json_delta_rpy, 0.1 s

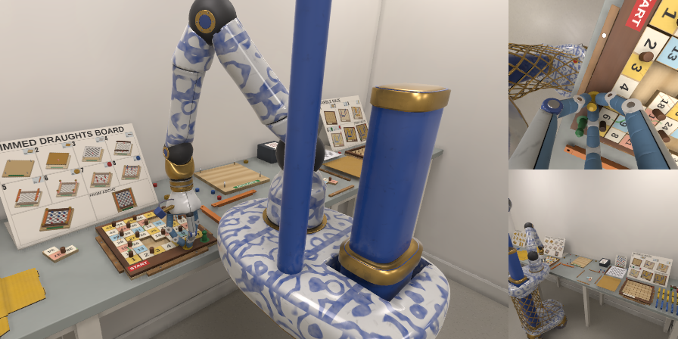R 281 178 36, -14 3 -99, 98 -15 -14, 8, tips 0 -12 146, 11 6 146, -10 6 146. Base. Camera -388 562 542, 68 -64 -36, -67 -74 3

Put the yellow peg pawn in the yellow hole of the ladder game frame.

{"arm": {"grip": 0.00, "thumb": {"thumb_x": 0.0, "thumb_y": -8.1, "thumb_z": 4.1}, "index": {"index_x": 11.4, "index_y": 6.7, "index_z": 7.7}, "middle": {"middle_x": -10.5, "middle_y": 4.6, "middle_z": 6.0}}}
